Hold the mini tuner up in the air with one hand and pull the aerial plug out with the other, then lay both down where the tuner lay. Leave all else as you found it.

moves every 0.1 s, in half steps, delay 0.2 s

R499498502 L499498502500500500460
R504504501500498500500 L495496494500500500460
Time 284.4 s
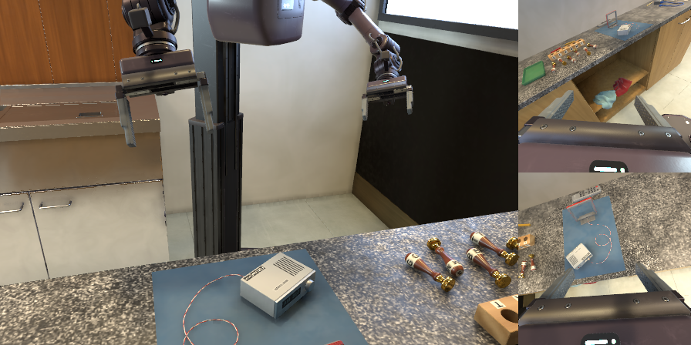C525 R469559394523581446403514481110e502448442 L593583520481547414411529535110e586520647

R509512499497494501500 L490494484501502498460
R521526494497488501500 L478488464502502494460
R538540487497480503500 L468482442503502490460
R550554482496474505500 L459476422502504488460
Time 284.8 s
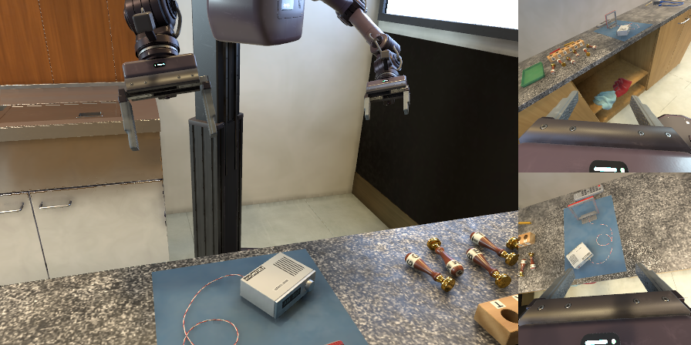C525 R472562393525581447404513476110e502450441 L591582516481547414412530536079e587522645

R557564480494470505500 L454474412502506488464
R560568481494468505500 L453472410504506489500
R562568482494466505500 L452472412504506487500
R560566483494466506500 L451472414504506487500
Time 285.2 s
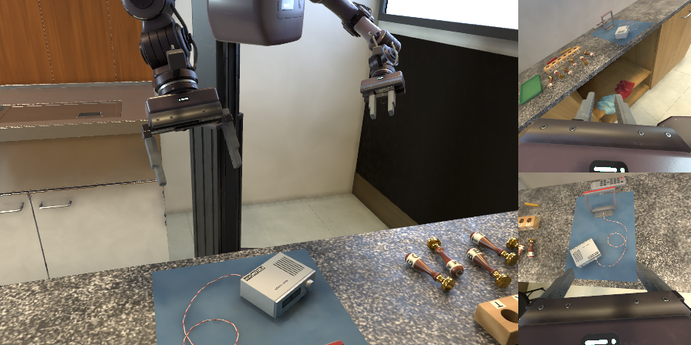C525 R485576388533580450411509455110e501458435 L581577497482551416416537540028e592532631

R560566483494468506500 L454472412504504487500
R557562484494470505500 L454472412502504486500
R552556487494472505500 L453472414502506488500
R538542491497478503500e499532489 L455472417504506489500
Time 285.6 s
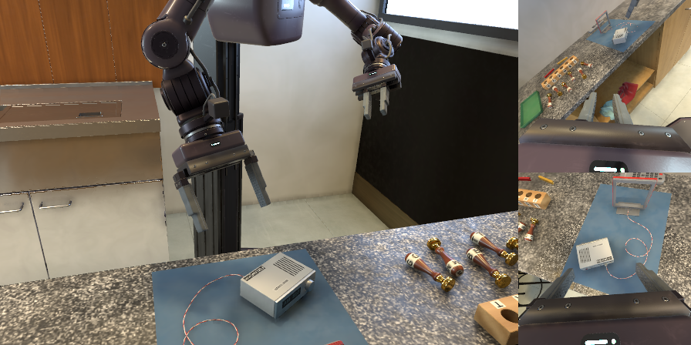C525 R498591383542580456425503434110e501470430 L571571477484555418422544544028e597538609

R524524497497486501500 L457474424504504489500
R513510500 L466478441503504490500
R503502503500498500500 L478484464502502494500
L490492484
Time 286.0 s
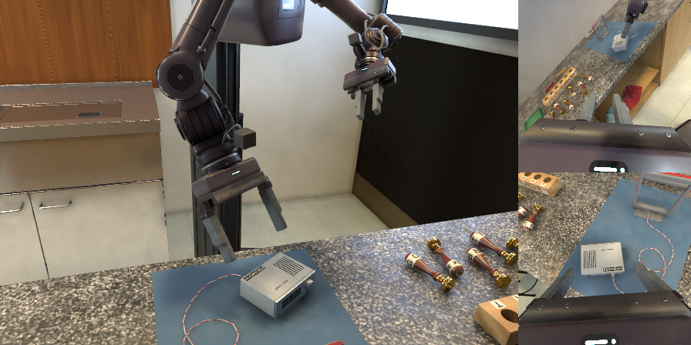C525 R504598381545580460433500425110e500475428 L562566459486558420428549549028e597538587

hold
hold
L499498502
L497498501
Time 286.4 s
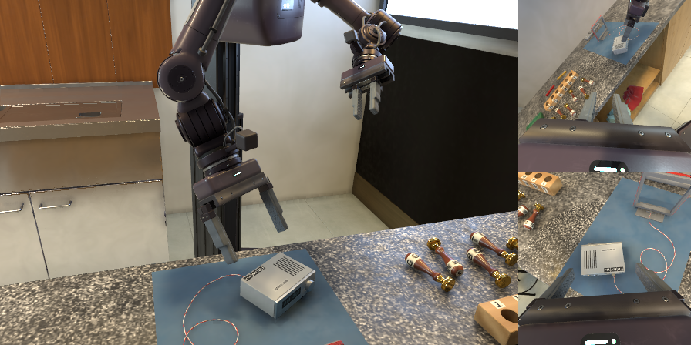C525 R505598381545580460434500425110e501475428 L561565457486558420428550549028e597537584

hold
hold
R498496506 L498496508
hold
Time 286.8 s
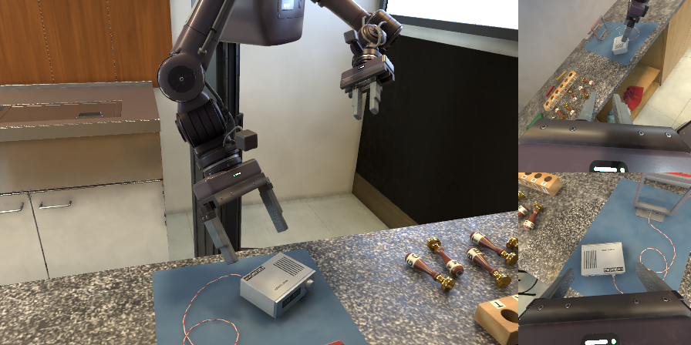C525 R505598381545580460434500425110e500475428 L560565457486558420428550549028e597537584

R499496504
hold
hold
R504506499
R511516497
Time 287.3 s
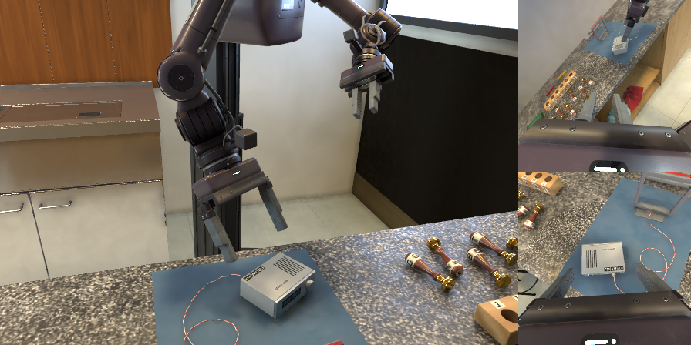C525 R504598382545580460434500425110e501475428 L560565457486558420428550549028e597537584

R519528493
R524536489
R523536486e514540496
R519532485e527540502
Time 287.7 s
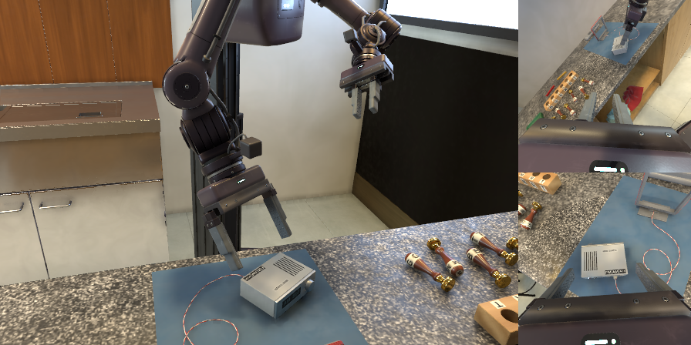C525 R508603380545580460434501425110e501480427 L560565457486558420428550549028e597537584

R519528487e532544504
R516526490e531540508
R513520493e522534505
R508512496e517524505
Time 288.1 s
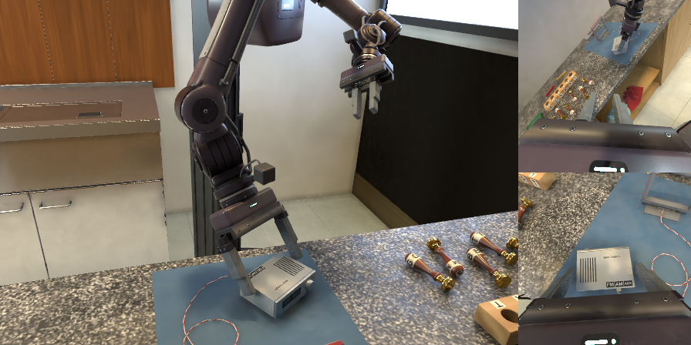C525 R512611376545580460434500425110e507489427 L560565457486558420428550549028e597537584

hold
hold
hold
R497498501500500500460
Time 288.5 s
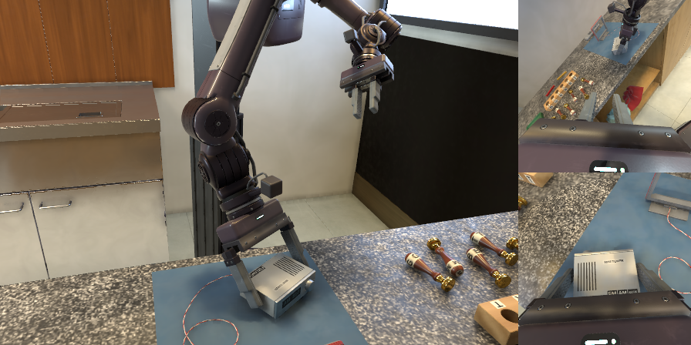C525 R514614375545580460434500425110e509492428 L560565457486558420428550549028e597537584

R499498502500500500460
R499498502500500500460
hold
R499498504498500499460
R499498504498500499490
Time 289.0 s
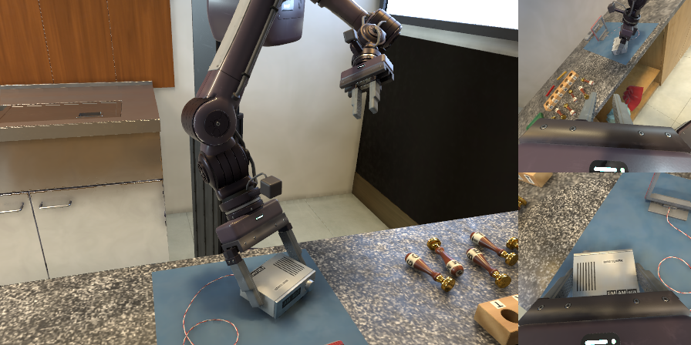C525 R514614375545580460434501425100e509492428 L560565457486558420428550549028e597537584

R499498504500500500490
R499498504499500502490
hold
hold
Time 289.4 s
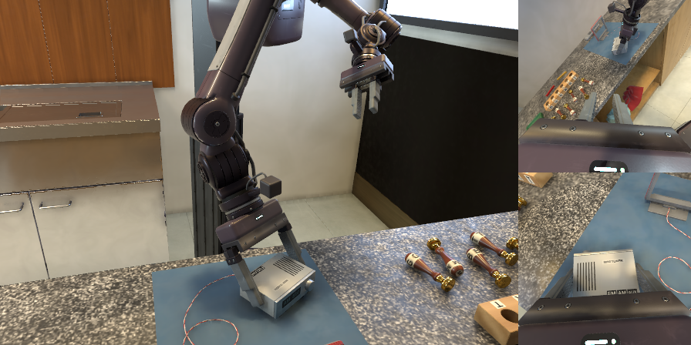C525 R514614375545580460433500425100e509492428 L560565457486558420428550549028e597537584

R499498504500500500500
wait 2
R499488504 L498500499
R499478504e519494508 L497500495
R503464503501502498500e530492511 L495502488499502497500
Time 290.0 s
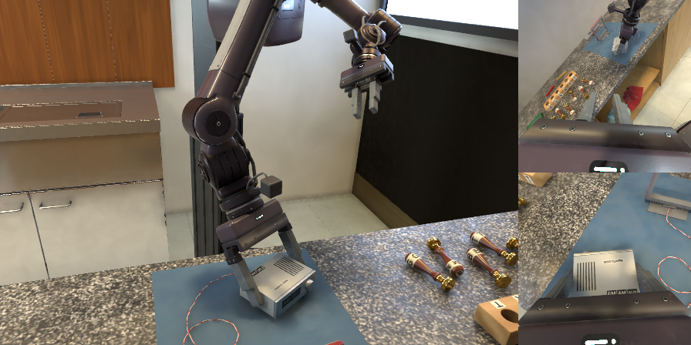C525 R514614375545580460433500425100e509491428 L560565457486558420428550549028e597537584

R506458506503506497500e535484517 L493504481
R515462513510512495500e532478518 L491504476501500498500
R523470520516520490500e532484518 L491504474501500498500
R526474523518524489500e533484521 L489504474501502496500
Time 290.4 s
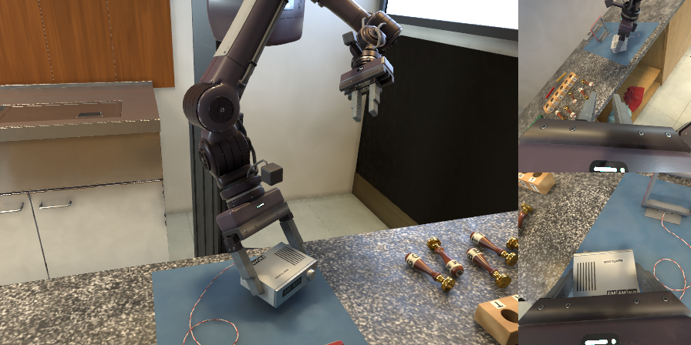C525 R515607376545580460431503428100e516487432 L559566453486558420429551549028e596537579

R530476526521526488500e530484520 L489504474
R529478528521526488500e529484522 L491504474
R529478528521526488500 L491506476499500497500
R530478526521526488500 L491504476499500496500
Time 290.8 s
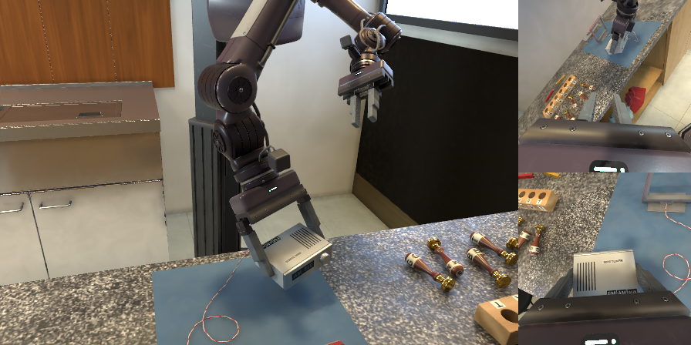C525 R521602380545582464420519444100e523483436 L557567447487559421430551550028e594537572

R528478525521528488500e514478515 L491504474
R530478526520526489500e521486519 L491506474501502498500
R532478527520526489500e516482517 L491506474501502498500
R532478527521526488500e516484517 L491504474e492484466
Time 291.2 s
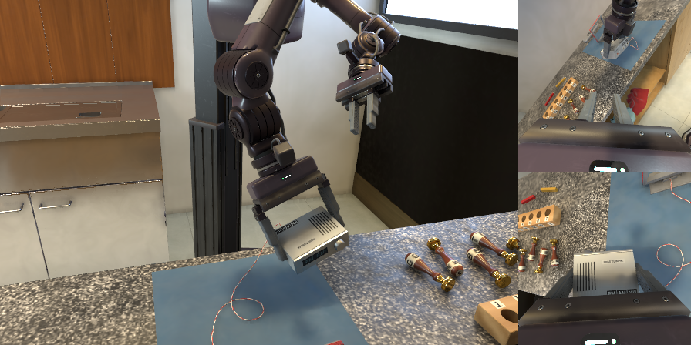C525 R528598386545583468413535466100e526477440 L555569440488560421432553550028e591536566

R530478526521526488500e519488519 L491504474501500498500e497474463
R528478525521526488500e514484517 L491504474501502496500e494478465
R530476526521526488500e510484516 L489504476
R530478526521526488500e517490520 L489504476499500497500
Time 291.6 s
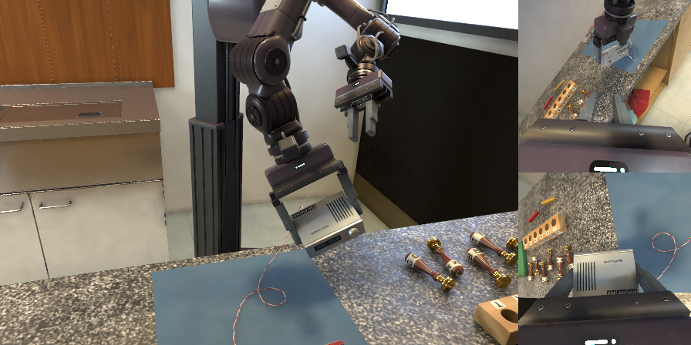C525 R535593391547584472412546490100e530473444 L554571433488561421433553551028e590532559

R530478526521526488500e524494524 L491504476499500497500e487482467
R530478526521526488500e523496526 L493504475501500496500e490470464
R530478526521526488500e521496525 L493504475e484478464
R530478526521526488500e523496528 L491506476501502498500
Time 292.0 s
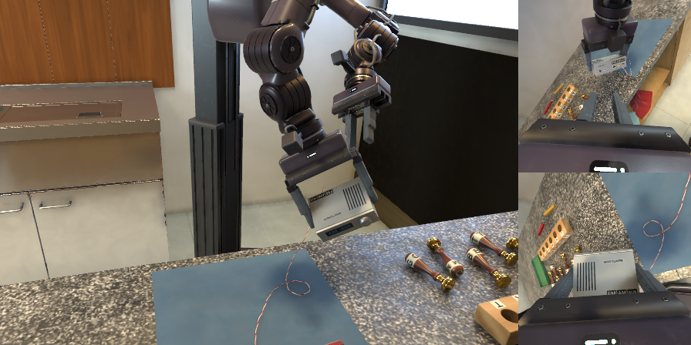C525 R542589396550583476417554516100e534470449 L551572427489561421434555552028e587528553

R530476526521526488500e521496527 L491504481
R528478525520524489500e518496524 L493500487
R524480522518522491500e511494518 L496500492
R516486515513516493500e507496513 L498500499501500498500
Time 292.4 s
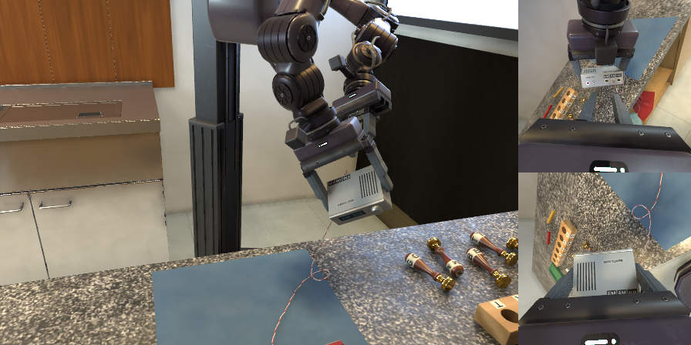C525 R549585401553582479428557541100e539469456 L550574421488562422436555553028e584527548

R509490511508508496500e506502508
R504494508503504497500e505506504
R501496504e503504499
hold
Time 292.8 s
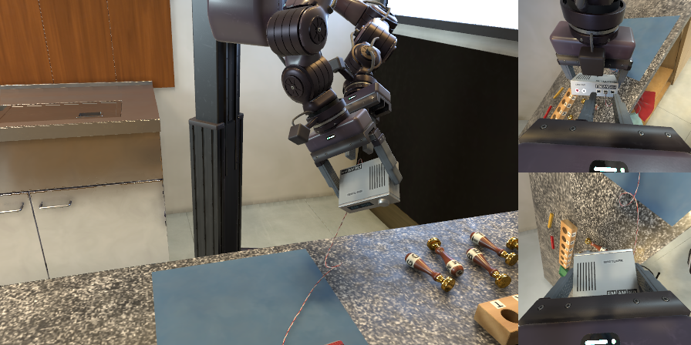C525 R552583403554582480435555553100e540468458 L550574421489562422436555553028e583526547

hold
L499498504
hold
hold
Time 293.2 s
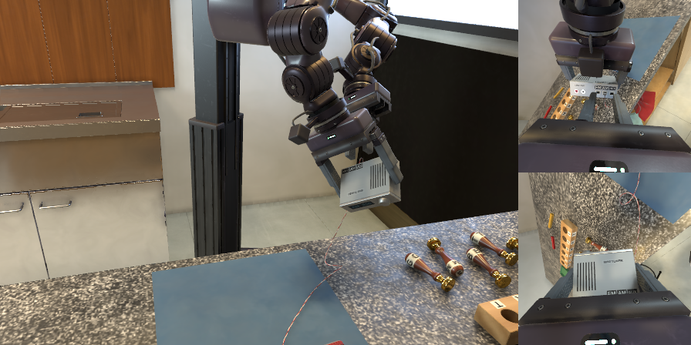C525 R552583403554582480436556553100e540468458 L550574421489562422436555553028e583526547

L501496504
R499494504
hold
R499496504
hold
L499500502498500499492
L498502499
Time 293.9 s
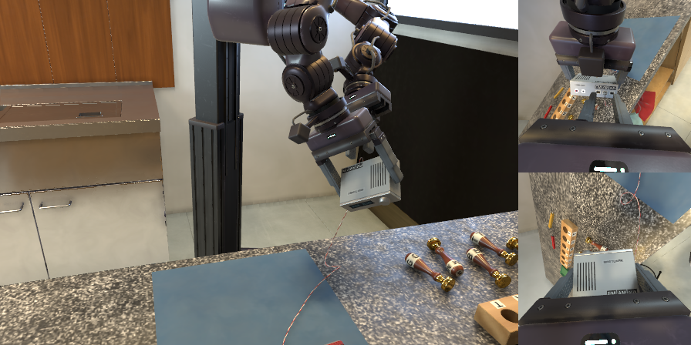C525 R552583403554581480436556553100e540468458 L550574421489562422436555553028e583526547

L499508496500500500500
L499514489
L500516487
L501512490499498502500
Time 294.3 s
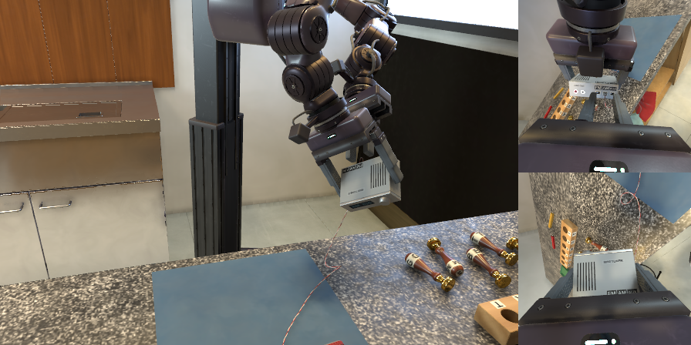C525 R552583403554581480436556553100e540468458 L550576419489562422436556553020e581526546

L500510494e490490484
L499508496e493484483
L499502496
L499500497
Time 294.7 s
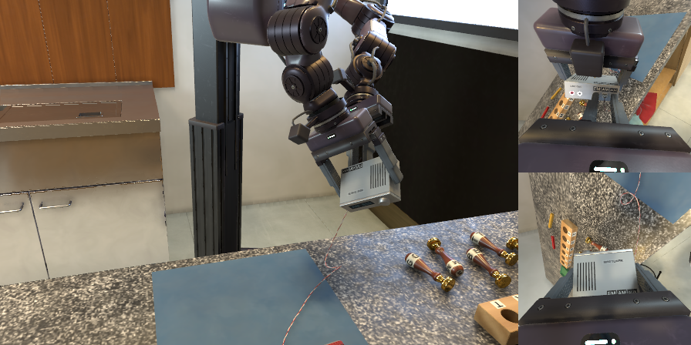C525 R552583403554581480436556553100e540468458 L550579416489562422435555553020e579525543

L499500502
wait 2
L499500504501500498480
hold
L499498502500500500500
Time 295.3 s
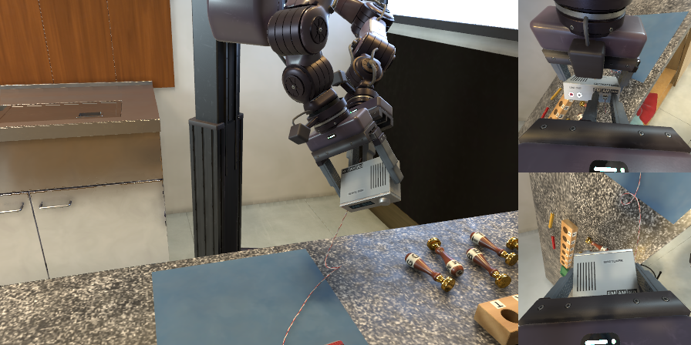C525 R552583403554581480436556553100e540468458 L550579415489562422435555553020e579524542

hold
hold
hold
hold
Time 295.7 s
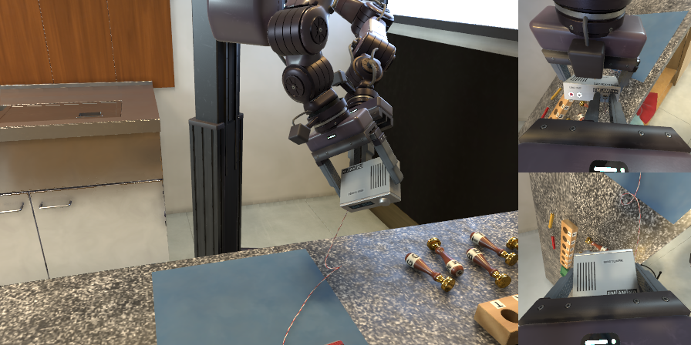C525 R552583403554581480436556553100e540468458 L550579415489562422436555553007e579524542

hold
L501498504
L500496506
L500494508
L501490511
L500490513
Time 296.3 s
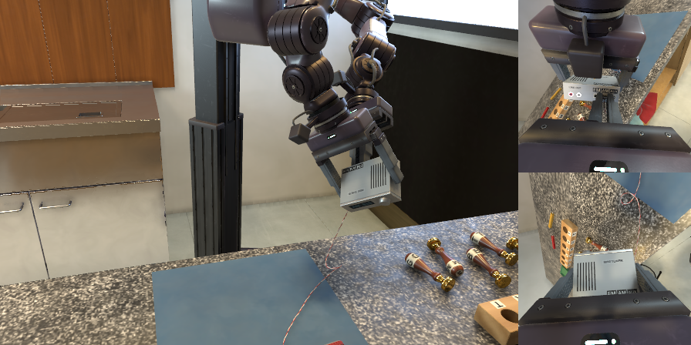C525 R552583404554581480436556553100e540468458 L550579416489562422436555553007e579524543

L500488513
L500486515
L501486517
L500486519
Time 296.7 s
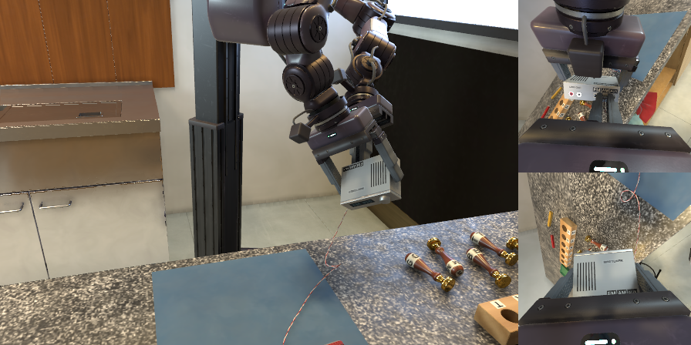C525 R553582404555581481436555554100e540468458 L550578417489562422435555553007e581524544

L501488517
L500490513
L499492510
hold
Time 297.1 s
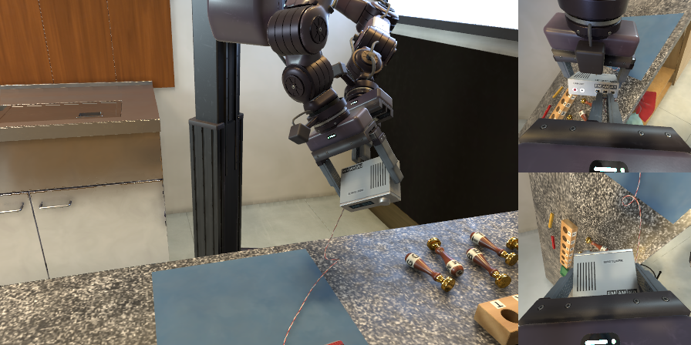C525 R552583403554581480436556553100e540468458 L551576420489562422435555553007e584524546

hold
hold
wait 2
R497496497497496501500
R491494489492492504500
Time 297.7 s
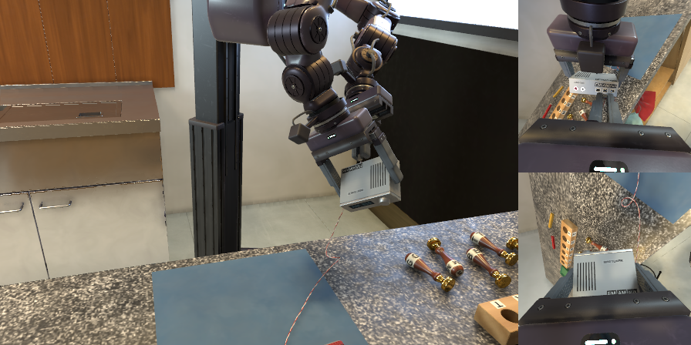C525 R552583403554581480436556553100e540468458 L551575420489562422435555553007e584524547

R484492478487486507500
R480492469485480508500 L501498504
R476492461482476511500 L506502506
R473490458477474512500 L514506509
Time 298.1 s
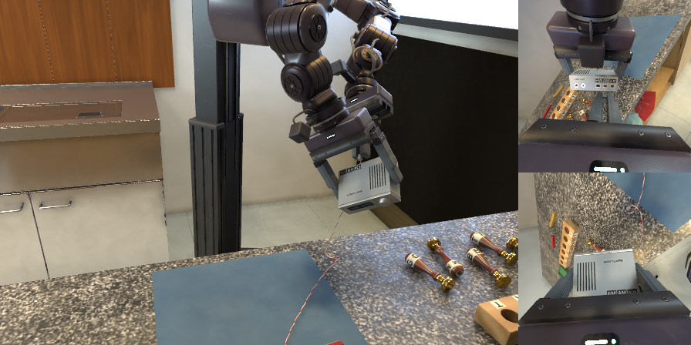C525 R550582399553582479430556544100e540470457 L551575421489562422435555553007e584524547

R471492458477474512500 L529512513
R470496463478474510500 L543518517
R465504472478474510500 L548522519
R458510479477474512500 L545522518
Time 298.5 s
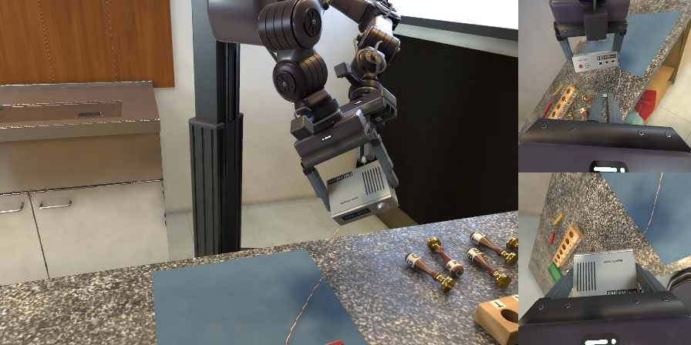C525 R544581389550583476418554520100e539474453 L556577422489562422436555553007e587524549

R455514482477474512500 L533514515
R455516484479474512500 L520508510
R455518484479474512500 L506502506
R455518484477474512500
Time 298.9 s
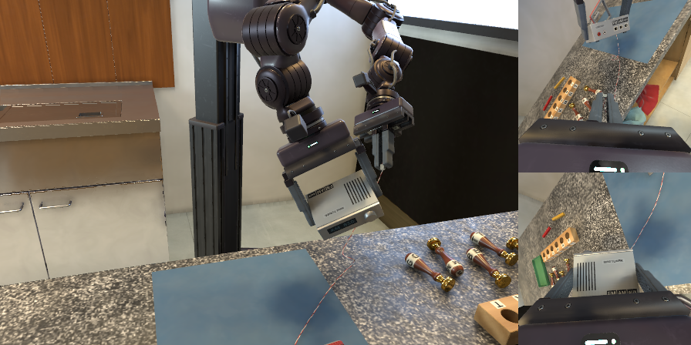C525 R535584384547584472412547494100e538481450 L565582425489562422435555553007e589525552

R452518485477472512500 L501498503
R454518486479472512500
R457516484480474511500 L499498504
R457516484478474510500
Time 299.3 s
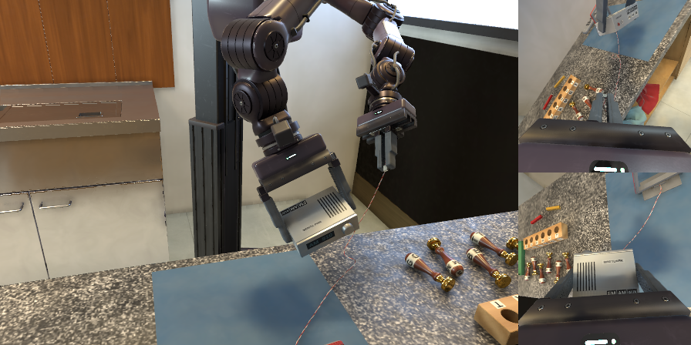C525 R525589380545583468412536468100e536489446 L565582425489562422435555553007e589525553

R458522487477474512500
R464528489479474512500
R477538493479474512500
R488550498477474512500
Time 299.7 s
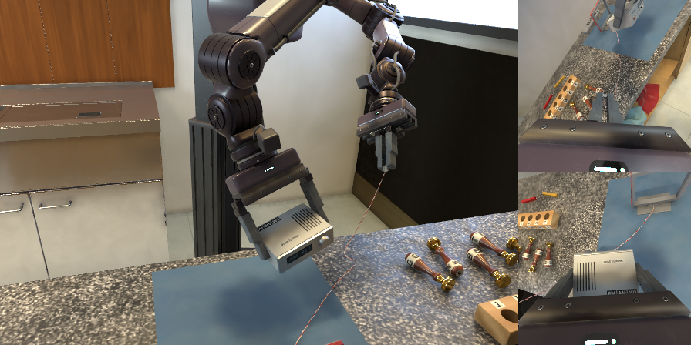C525 R516595376545582464419521446100e532498442 L565582425489562422435555553007e589525553

R495556503480476511500
R499554504482478509500
R497544503487486507500
R497532503495494503500
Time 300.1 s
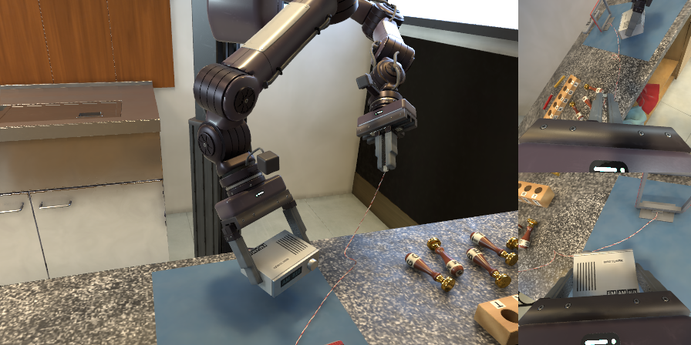C525 R514606375545580461430505429100e531508443 L565582425489562422435555553007e589525553

R499518504
R499508504
R499502504
hold
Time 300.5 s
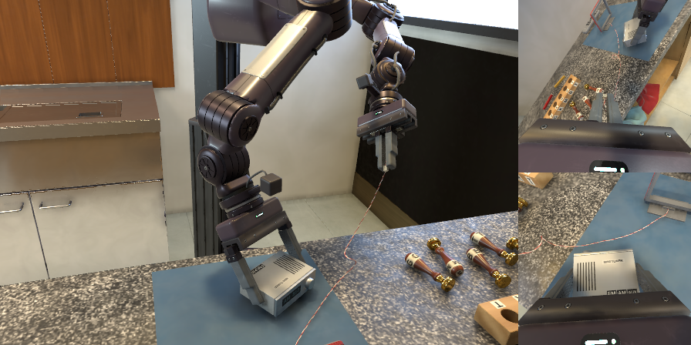C525 R514613375545580460433501425100e530512443 L565582425489562422435555553007e589525553

hold
R499498502498500499510
hold
hold
hold
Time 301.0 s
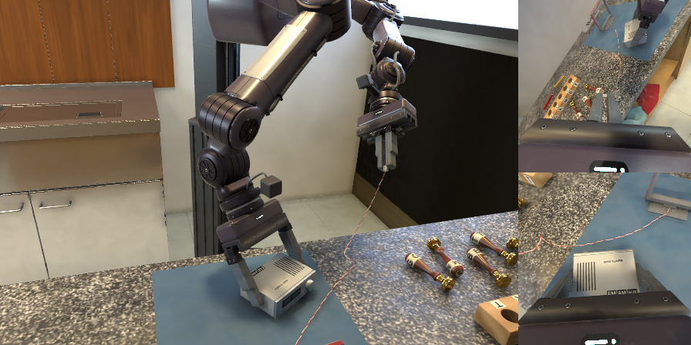C525 R514614375545579460433500426100e530512443 L565582425489562422435555553007e589525552

hold
hold
R494492506
R488480513
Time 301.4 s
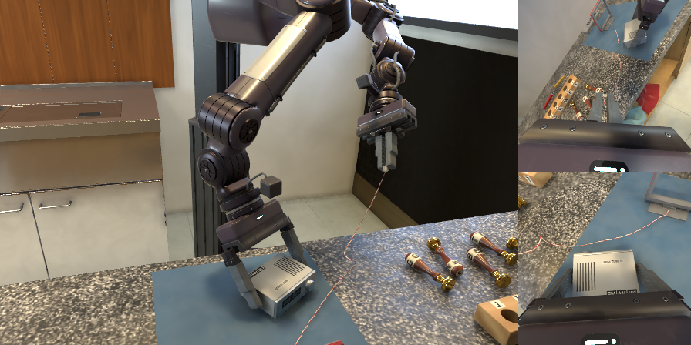C525 R514614375545579460433500425110e530512443 L565582425489562422435555553007e589525552

R479462521500500500460e504486499
R470444528500500500460e506482500
R473438533503502499460e508482502
R482446536509504499500e508480502
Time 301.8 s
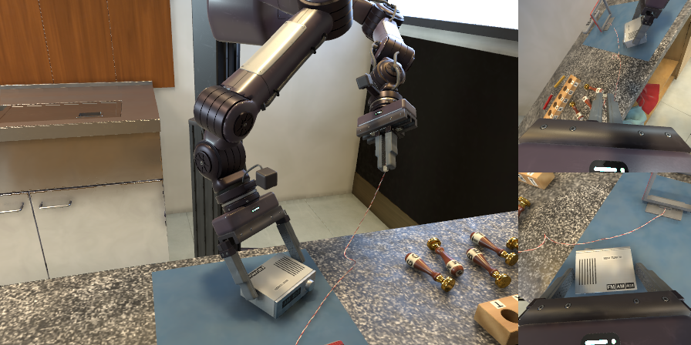C525 R511608378545580459433500426110e531509443 L565582425489562422435555553007e589525553

R502458534516510495500e508476502
R522474532523516493460e507454498
R534482532528518490460e506446495
R538482533530520491460e499438496
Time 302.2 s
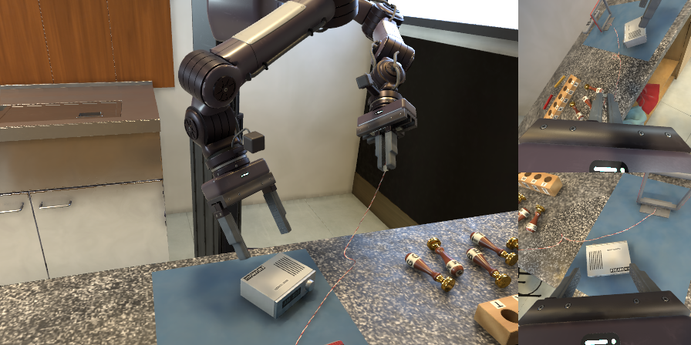C525 R509598385545582464429508430073e533502443 L565582425489562422435555553007e589525552

R537484535530520491460e497442495
R537482535530520491467
R538482533530520491500e501462504
R540484533530520492500e494454500
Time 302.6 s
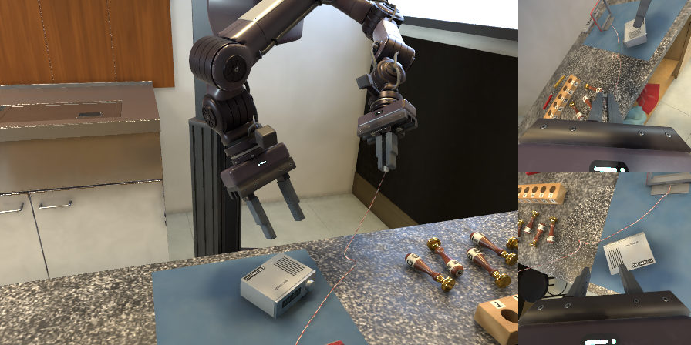C525 R518595392547585476421528446037e533490443 L565582425489562422435555553007e589525552

R538482533530520492500e492458500
R538480533530520491500e496474501
R538482533530520491500
R540482531530520491500
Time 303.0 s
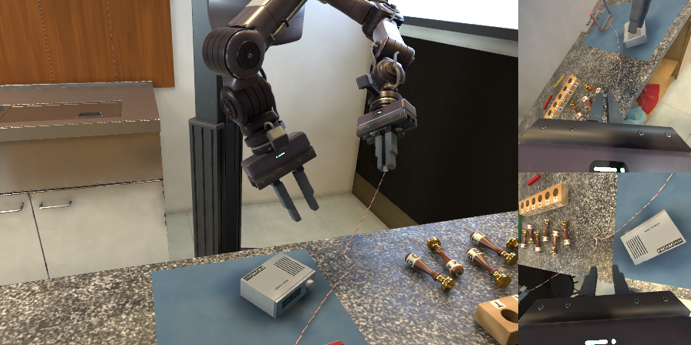C525 R526591398549586488416544467026e532482444 L565582425489562422435555553007e589525552

R540482533530520491500e489476496
R540480533530520491500e478464491
R539480531528520490500e480470492
R539480531528520490500
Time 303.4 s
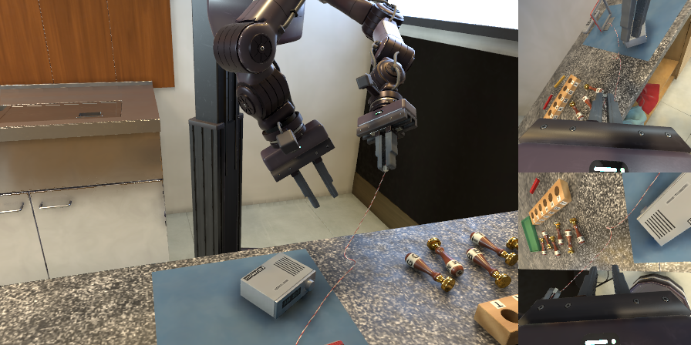C525 R536588405555584499417555492026e530475443 L565582425489562422435555553007e589525552

R538480533530520491500
R540480531530520492500
R540480531530520492500
R540480531530520491500
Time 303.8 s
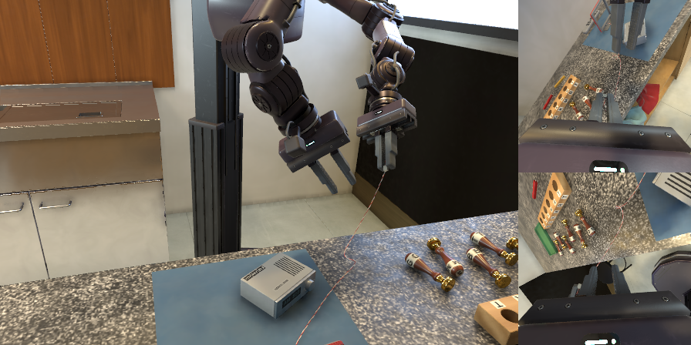C525 R544584411561578509422559518026e528471443 L565582425489562422435555553007e589525552

R537480530528520490500
R535482528526518491500
R528486523521514494500
R518488516514510496500
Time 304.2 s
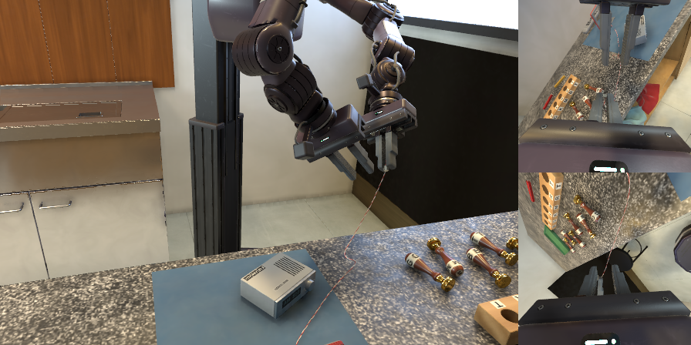C525 R553580417568571515430558543026e526469442 L565582425489562422435555553007e589525552

R509492511508506496500
hold
hold
hold
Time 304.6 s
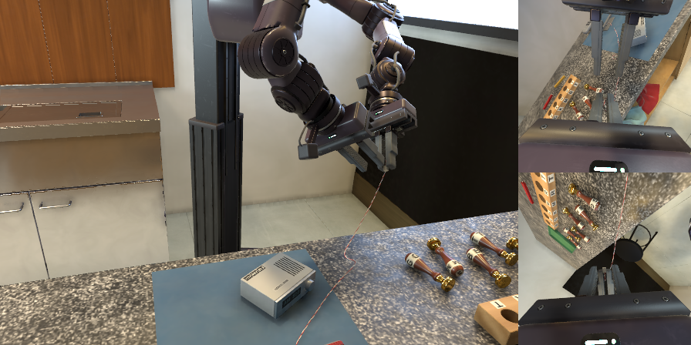C525 R557578420572567517436555553026e525469442 L565582425489562422435555553007e589525552

R503502503500500500492
R509506505
R516510509
R520516510
